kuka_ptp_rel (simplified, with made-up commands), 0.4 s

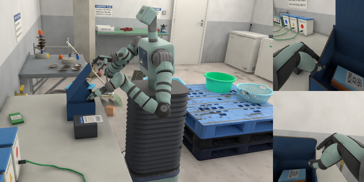R joints 57 0 -52 123 27 -139 146, 434 96 254, 59 49 -64, 80 -46 39, 22, tips 13 15 104, 13 64 105, 5 37 62. L joints 13 41 -7 133 36 -92 132, 498 278 129, 63 -45 -64, -59 -81 -1, 0, tips 12 -32 104, 13 -48 107, 5 -38 53. Torso joints 232. Base. Camera 622 1556 668, -28 -89 -36, -96 28 6

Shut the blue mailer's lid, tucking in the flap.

R: PTP_REL {A1 13.82, A2 1.64, A3 -2.22, A4 -4.33, A5 5.35, A6 5.42, A7 -5.96}
L: PTP_REL {A1 -0.05, A2 -0.02, A3 -0.07, A4 -0.06, A5 -0.11, A6 0.10, A7 -0.02}
